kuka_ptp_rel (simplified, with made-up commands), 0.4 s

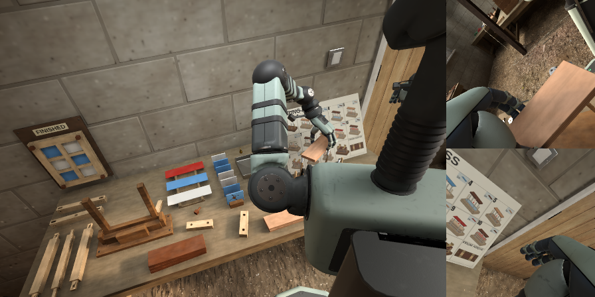R joints 146 28 39 96 47 -12 -25, 578 -208 326, 1 0 -100, 100 0 1, 81, tips 13 -10 103, 18 89 104, 3 90 105, -11 90 102. L joints 131 7 17 86 -33 -58 -86, 469 49 222, 0 0 -100, 52 86 0, 50, tips 13 -8 105, 20 -70 105, 5 -71 105, -9 -37 47. Torso joints 748. Base. Camera -283 197 779, 75 25 -61, 23 -97 -12

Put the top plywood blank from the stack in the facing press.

R: PTP_REL {A1 0.06, A2 0.02, A3 0.02, A4 0.08, A5 0.03, A6 0.02, A7 0.03}
L: PTP_REL {A1 -5.88, A2 -5.78, A3 0.00, A4 -8.78, A5 -6.91, A6 -13.48, A7 -11.25}
L: GRIP(35.1)
